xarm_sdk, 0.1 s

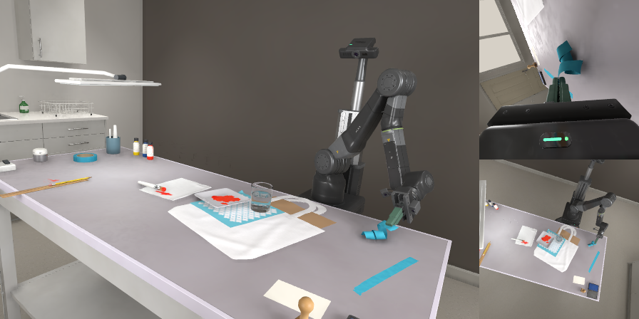R 415 337 55, 87 -15 -46, -43 21 -88, 2. Camera 1458 490 450, -79 -57 -23, -59 80 7
arm.set_servo_cartesian([414.6, 336.6, 55.4, -117.7, 6.5, -103.4])
arm.set_gripper_position(12)

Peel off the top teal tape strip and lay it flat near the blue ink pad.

arm.set_servo_cartesian([415.5, 335.9, 59.2, -117.6, 6.5, -103.4])
arm.set_gripper_position(0)
